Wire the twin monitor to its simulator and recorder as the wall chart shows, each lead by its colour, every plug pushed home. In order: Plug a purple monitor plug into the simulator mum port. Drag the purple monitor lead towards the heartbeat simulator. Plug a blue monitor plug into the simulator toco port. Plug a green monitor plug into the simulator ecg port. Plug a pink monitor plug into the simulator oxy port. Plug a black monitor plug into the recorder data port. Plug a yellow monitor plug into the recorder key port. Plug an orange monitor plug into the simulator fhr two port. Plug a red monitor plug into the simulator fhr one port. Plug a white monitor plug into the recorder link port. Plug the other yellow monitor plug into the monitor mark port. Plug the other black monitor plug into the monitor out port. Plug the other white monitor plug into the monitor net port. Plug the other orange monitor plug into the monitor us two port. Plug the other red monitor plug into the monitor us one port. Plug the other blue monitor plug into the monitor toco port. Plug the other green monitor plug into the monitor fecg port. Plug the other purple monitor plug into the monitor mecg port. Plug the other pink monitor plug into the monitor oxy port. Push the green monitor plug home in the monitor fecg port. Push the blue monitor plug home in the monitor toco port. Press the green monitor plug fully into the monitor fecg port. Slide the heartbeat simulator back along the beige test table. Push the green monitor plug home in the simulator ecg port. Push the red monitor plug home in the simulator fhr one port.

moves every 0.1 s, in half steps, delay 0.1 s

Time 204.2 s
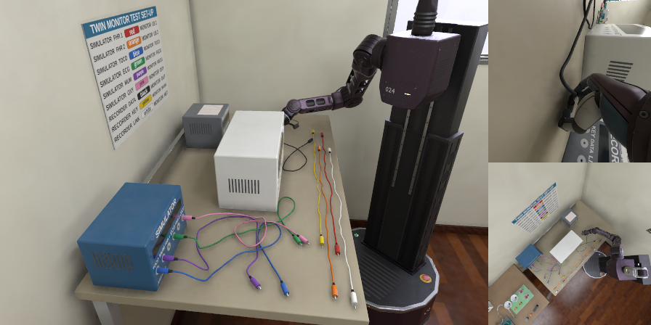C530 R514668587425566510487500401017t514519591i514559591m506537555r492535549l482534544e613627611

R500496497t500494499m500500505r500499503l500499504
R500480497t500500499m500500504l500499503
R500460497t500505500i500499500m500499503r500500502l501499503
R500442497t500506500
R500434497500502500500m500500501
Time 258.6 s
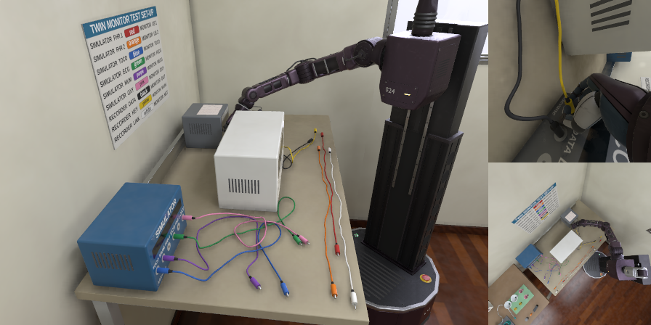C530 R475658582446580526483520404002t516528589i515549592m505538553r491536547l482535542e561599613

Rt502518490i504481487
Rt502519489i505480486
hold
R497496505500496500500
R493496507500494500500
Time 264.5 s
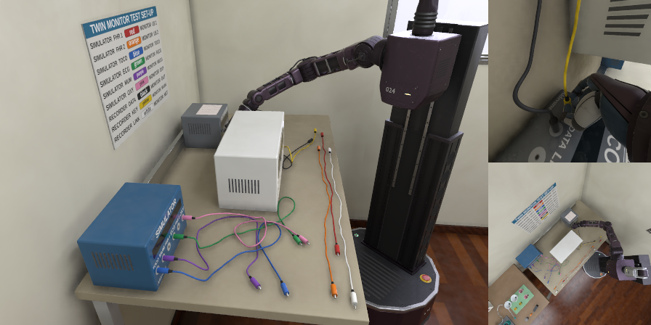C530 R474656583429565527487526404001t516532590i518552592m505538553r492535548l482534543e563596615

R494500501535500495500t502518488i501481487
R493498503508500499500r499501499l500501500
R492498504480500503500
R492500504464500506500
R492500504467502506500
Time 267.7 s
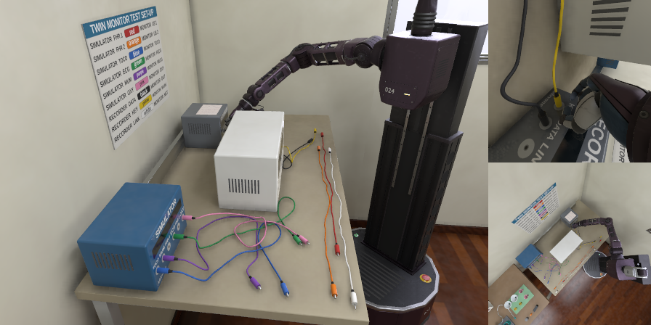C530 R475648583428566523487519403007t515526590i514555592m505537557r492534549l482534545e559575618

R517482493m500500504r500500502l500499503
Rt500499500r500500502l501499503
Re505508503
Rm500500501r500500502
R501500496500500500500r500500502l500500501
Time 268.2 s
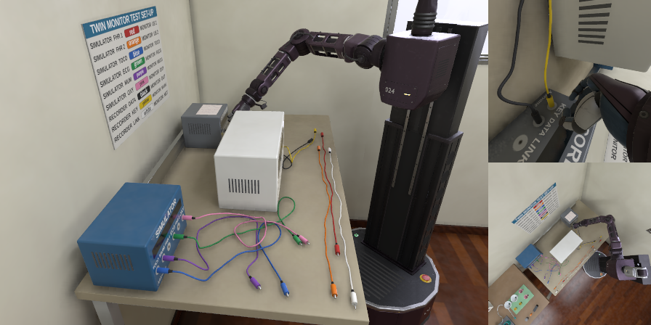C530 R478645582429567522487519403009t514524590i514555592m505536562r492534553l482533549e557568617

R496510492500498500500
R491522496500500500500r500500502e532600518
R488532504500502500500r500500501e536618511
R489536512
R491530496
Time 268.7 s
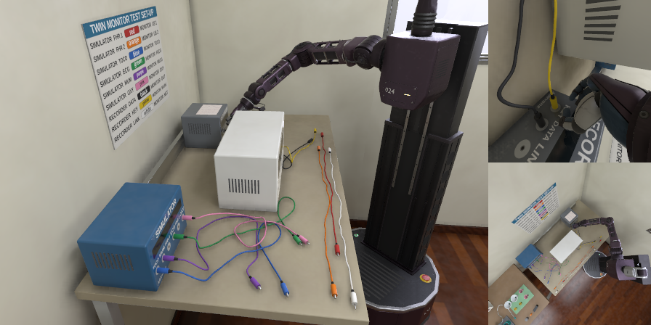C530 R475650583429567522487519403009t514524590i514555592m505536562r492534555l482533550e563588619

R496528495
R500522497
R503520500
R504512498
hold
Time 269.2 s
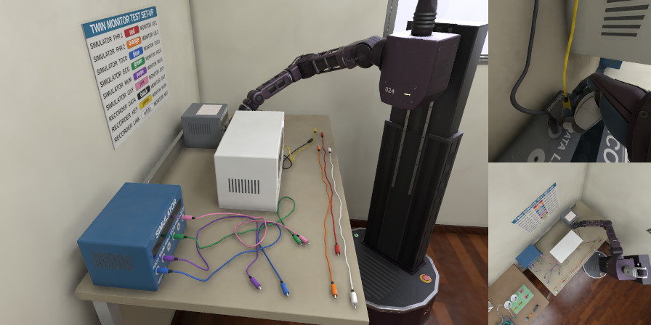C530 R474657583429567523487519403009t514524590i514555592m505536562r492534555l482533550e563595617

hold
hold
Rt500505500i501495500
hold
Ri501495500
Ri500500499
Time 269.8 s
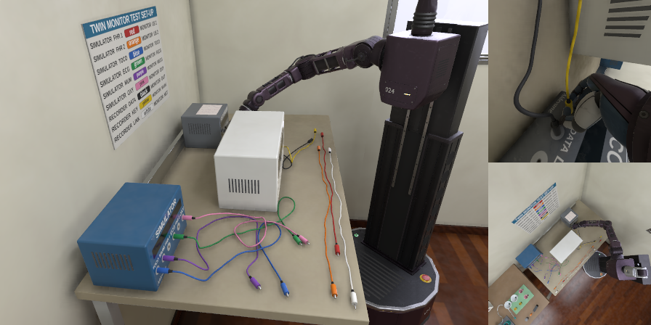C530 R474657582429567523487519403003t514528590i515551592m505536562r492534555l482533550e563595617

R501498498t500500499i500496498
Rt501508495i502489494m500500498r500500498l500500498
Rt502515491i504482489m500500497l501500498
Rt503517489i504482487r500500497
Rt503519489i504480487m500500497l501501498
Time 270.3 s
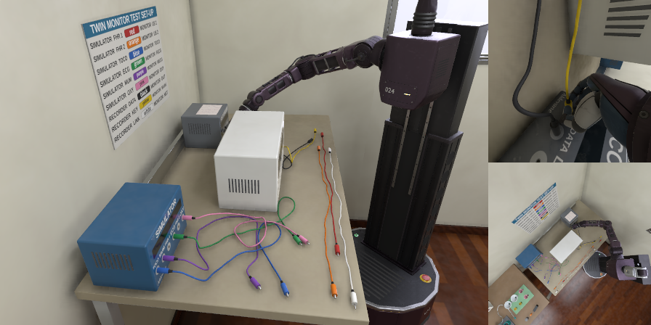C530 R474657582429567523487519403002t515528590i515550592m505536560r492534554l482533548e563595617

Rr500500498
Rm500500497r500500498l500500498
Rt503519487r500500498l500500498
hold
Rm500500497r500500498l500500498
R498498499
R494498501
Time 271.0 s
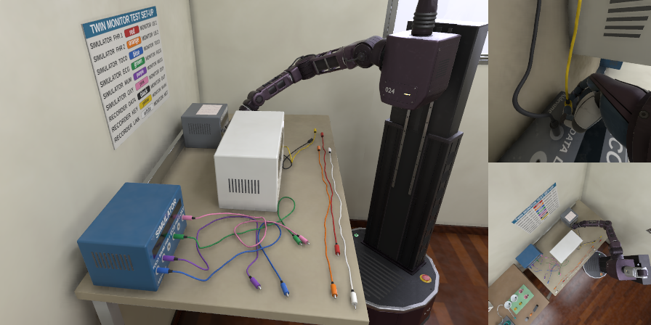C530 R474657582429567522487519403002t515529590i515549592m505536555r492533549l482533545e563595616

R490498503m500501499r500501499l500501499
R489498505503500500500
R489498502516500499500
R489500502530500496500
R492500501538502495500t501518488i504480486r500501499l500501499
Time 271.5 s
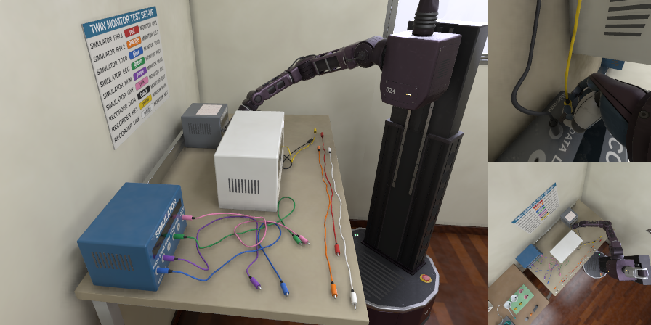C530 R474657582430566527488526404002t516529590i515550592m505537553r492534548l482534544e561594615

R492498501535502495500
R493498503510502500500
R492498504480500503500
R494500505464500506500r499501499
R491498506467500506500
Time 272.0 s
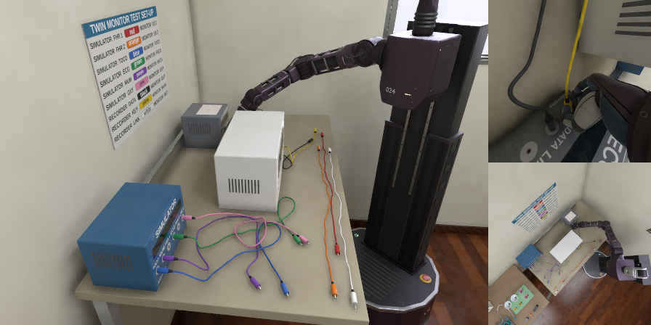C530 R473657582431565531488533406002t516529590i516550592m505537553r492535547l482535543e561594615

R492500504493502503500
R490500503516502499500e486488492
R490500503504500501500e491490496
R489498505485500504500
R489500505496500502500
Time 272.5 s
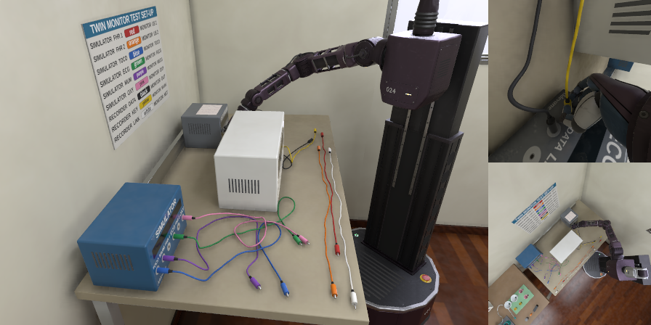C530 R473657582430566527488526404002t516529589i516550592m505537553r491536547l481535543e560592615

R488500504516502499500e484488491
R488500504504502501500
R489498505483500503500
R492498504482500504500
R495500504492502504500
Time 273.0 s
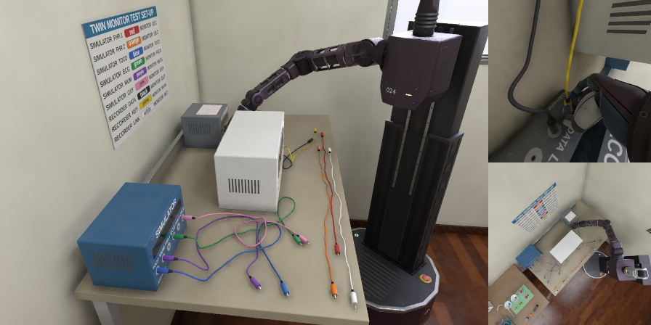C530 R473657582430567523488521403002t516529589i516550592m505537553r491536547l481535543e559590615

R497500500t501518490i504480485
R501500498
hold
hold
R500500500
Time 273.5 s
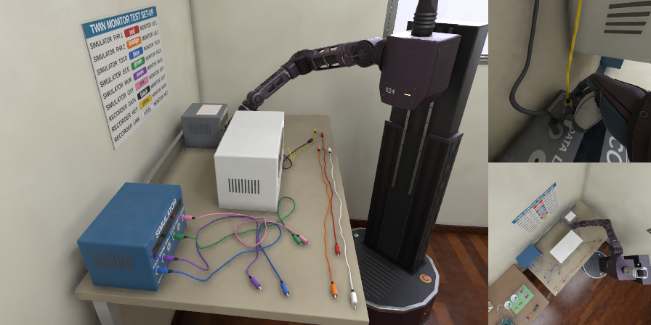C530 R473657582429566523487519403002t515529589i515550592m505537553r491536547l481535543e559589616

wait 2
Rt501514493i503484489
Rt500505498i501494497
Rt500499500i500501500
Rt500496500i499503500
Rt500494500i499505500
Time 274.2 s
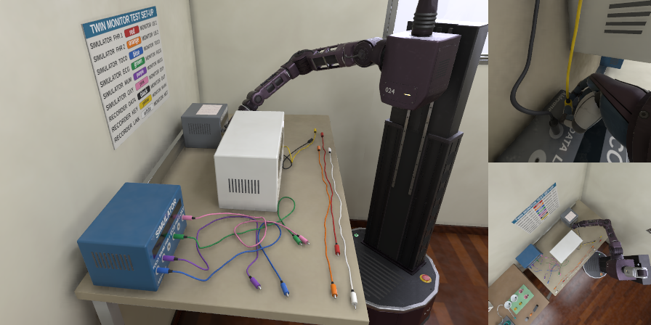C530 R473657583429566523486519403004t515528589i515551592m505537553r491536547l481535543e560589616

Rt500496500
hold
Ri500501500m500500501r500500501l500500501
Rm500500502
R504498498t500500501m500499505r500499503l500499503
R504496498i500500499m500500505r501497504l501498504
R504484498m500500505r500499505
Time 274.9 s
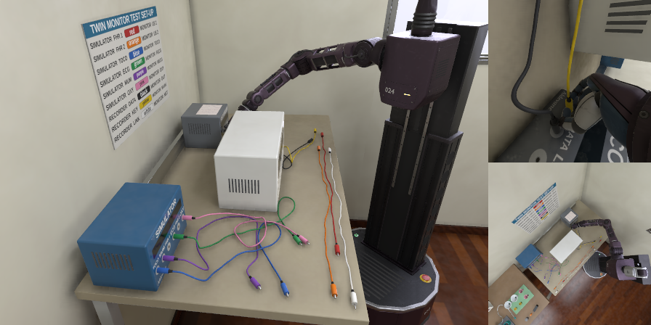C530 R473657583429566523486519403010t515524590i514555592m505537557r491535549l481535545e560588616

R505472496m500500504l500500501
R511458495r500501503l500500501
R519454494m500500502r500500502l500500501
R525458493
R525468493r500500501l500500501
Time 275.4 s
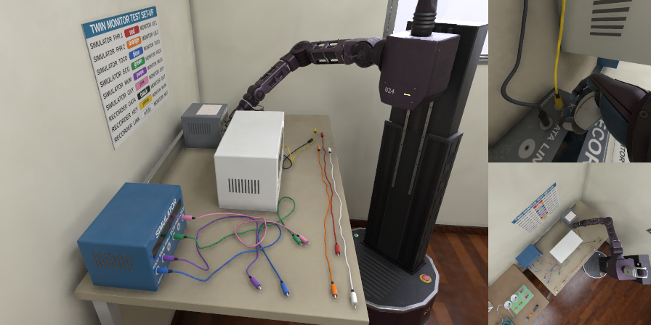C530 R475648583429566523486519403010t515524590i514555591m505537562r492534554l482533548e559575618

R517482493r500500501l500500501
hold
Rl501500501
hold
hold
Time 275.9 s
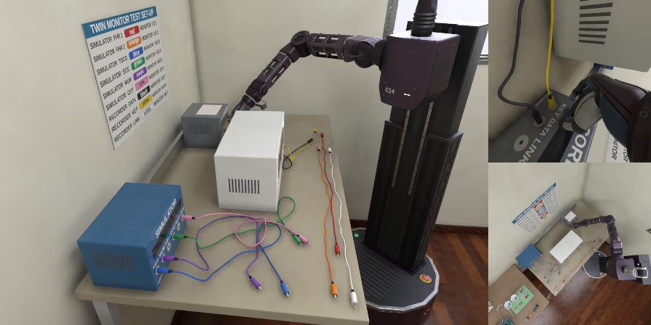C530 R478645582429567523487519403010t515524590i514555591m505537562r492534555l482533550e558570618

hold
Rl500499501
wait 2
Re497494498
Re495492497
Re495492497
Re493486493
Re491484491
Re491484491
Re491484491
Re490482490
Re490482490
Re490480490
Re488480489
Re488480489
Re488480489
Re488478489
Re486478488
Re486478488
R506498502500504500500t500499500i500501500e500492497
R513500516499512502500
R520502534498522503500
R528504554497534508500
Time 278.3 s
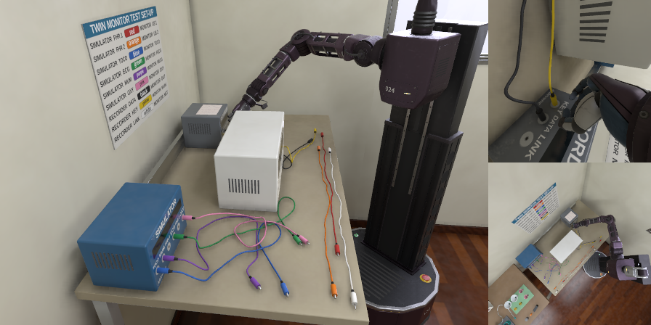C530 R479645587431568525482517403011t515523590i514556591m505537562r492534555l482532550e559567618

R536508570499546512500e500456500
R542518603502566514500e501458498
R549520642505584511500e519474511
R549504655504584508500
R548502630497568508500
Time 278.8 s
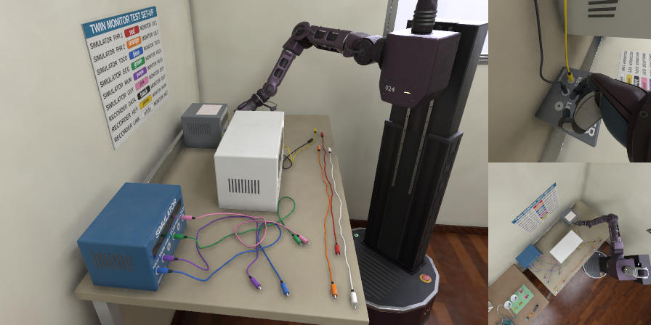C530 R488648610443565551440510421011t515523590i514556591m505537562r492534555l482532550e562560620

R538504603494556508500
R534506598494556508500
R529506587495550507500
R527504573495542507500
R521504554497532505500
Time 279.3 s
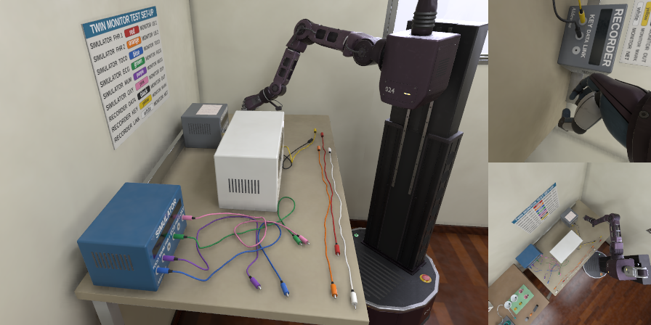C530 R497649635467565569411502455011t515523590i514556591m505537562r492534555l482532550e562559620

R513502536498522503500
R507500517
R500498503500506500500e510508510
hold
hold
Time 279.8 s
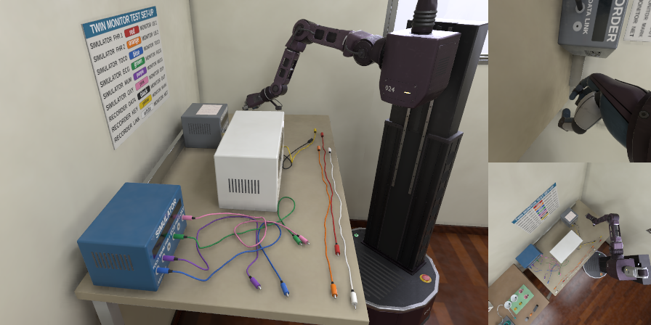C530 R499649641472566570407499464011t515523590i514556591m505537562r492534555l482532550e561559620

hold
hold
Re516510512
Re523512516
Re524512517
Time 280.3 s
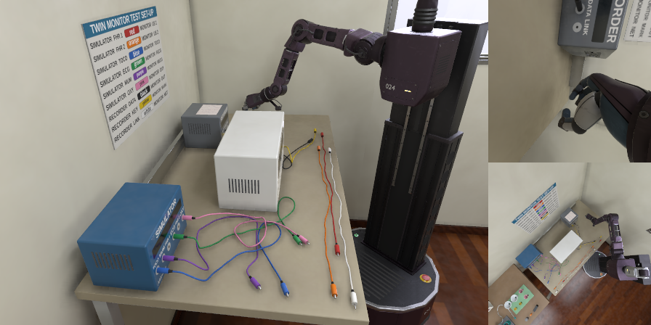C530 R499650641472566570407500464011t515523590i514556591m505537562r492534555l482532550e559558618

R501498498500500500500
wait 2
B502504498
B504511494
B507519489
B510526485
B513533481
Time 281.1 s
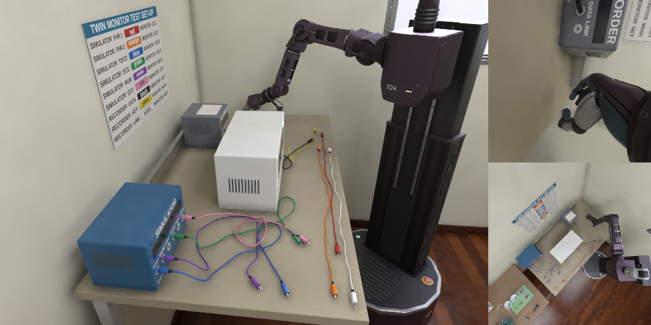C530 R503650639474566571406500466011t515523590i514556591m505537562r492534555l482532550e564558613

B516539478
B519545474
B521550471
B523556468
B525559466
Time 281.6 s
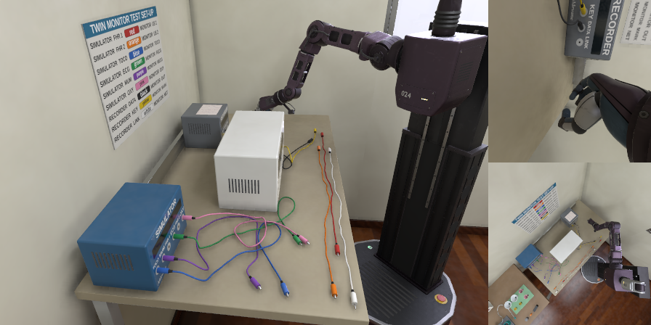C530 R518650627481566573403500475011t515523590i514556591m505537562r492534555l482532550e578558596

B526562464
B527565462
B528567461
B529568461
B529567461
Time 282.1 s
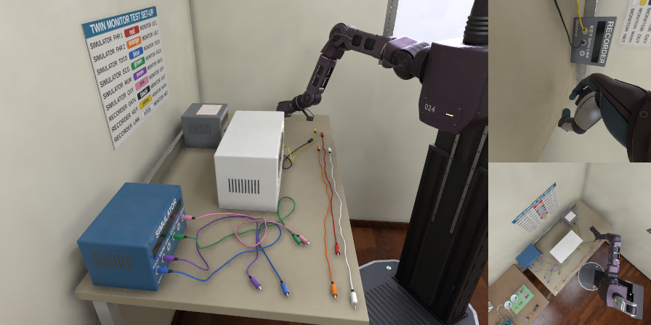C530 R540650608491566575401499488011t515523590i514556591m505537562r492534555l482532550e594558569

B529568461
B528565462
B527564463
B525560465
B523557467
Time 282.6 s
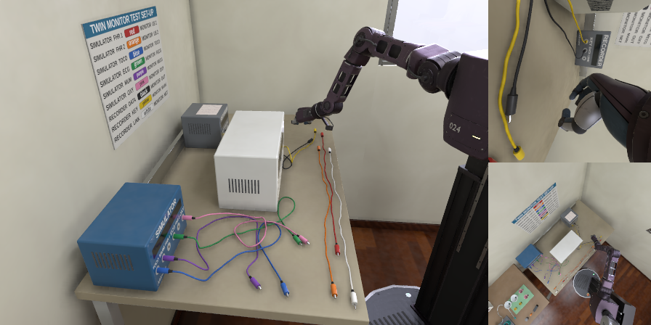C530 R559650586501566576400500502011t515523590i514556591m505537562r492534555l482532550e607558540

B522552470
B519546474
B517541477
B514535480
B511528484
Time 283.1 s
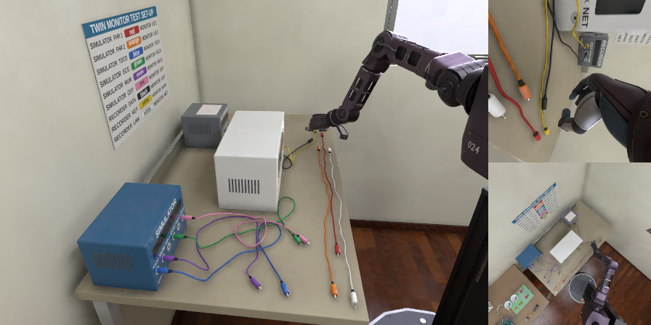C530 R570650568509566575401500512011t515523590i514556591m505537562r492534555l482532550e613558519

B508521488
B505513492
hold
hold
hold
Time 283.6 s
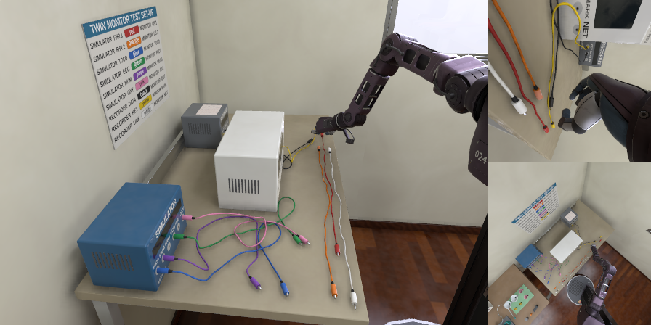C530 R573650563511565575401500515011t515523590i514556591m505537562r492534555l482532550e615558513

hold
hold
hold
hold
hold
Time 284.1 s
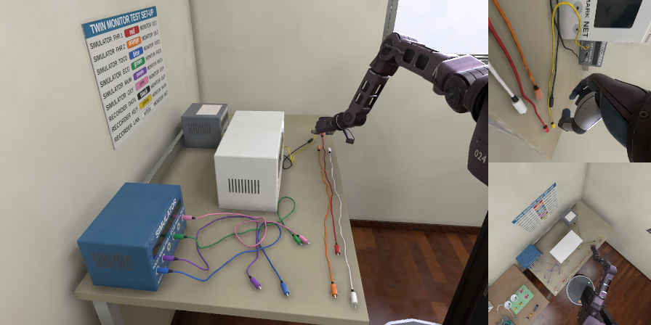C530 R573650563511566575401500515011t515523590i514556591m505537562r492534555l482532550e615558513

R497506500e482506497
R496518499e472512495
R495524497500498500500e486526500
R494536498500498500500e511542505
R490550500500498500500
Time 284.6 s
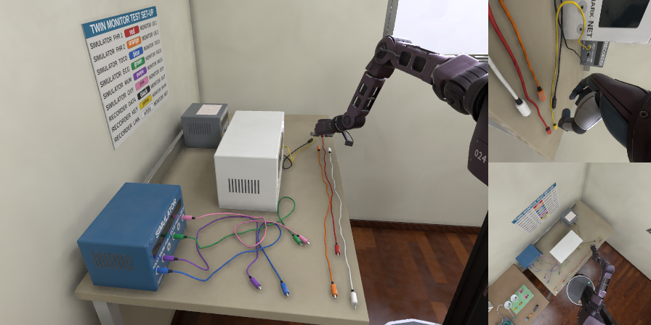C530 R572653563511565575401500514011t515523590i514556591m505537562r492534555l482532550e612563513

R493556503500498500500
R493548500500498500500
R494536498500498500500
R491524499
R491516499
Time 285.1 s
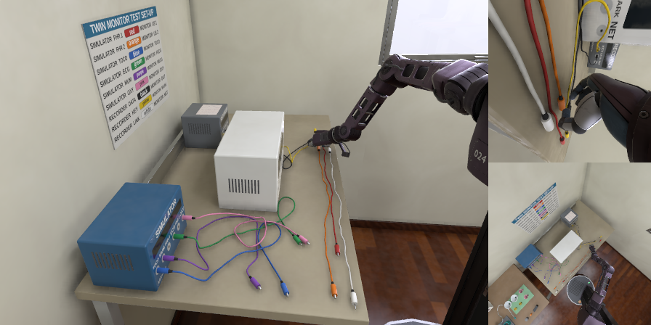C530 R571666564510566575401500513011t515523590i514556591m505537562r492534555l482532550e619577514

R492514497
R497510498
R498504499
hold
hold
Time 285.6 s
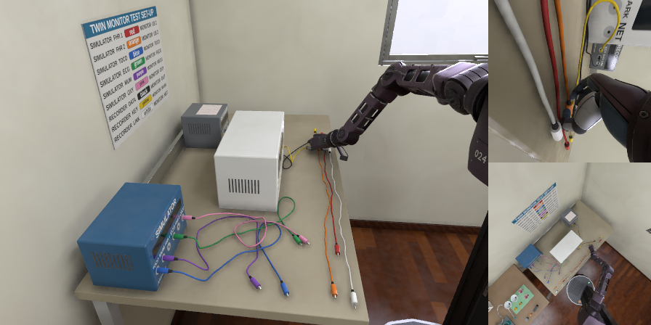C530 R569668564510566575401500513011t514523590i515556591m505537562r492534555l482532550e620581513

hold
hold
Rt500504501i500496501
hold
Ri501495500
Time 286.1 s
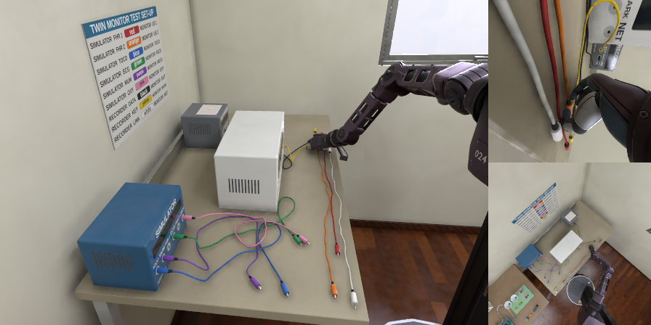C530 R569668564510566575401500513009t514524590i514555592m505537562r492534555l482532550e620581513

Rt501503500i501495500
Ri501495500
Ri501495500
Rt501501498i501496498
Rt501509494i502489493m500500498r500500498l500501498
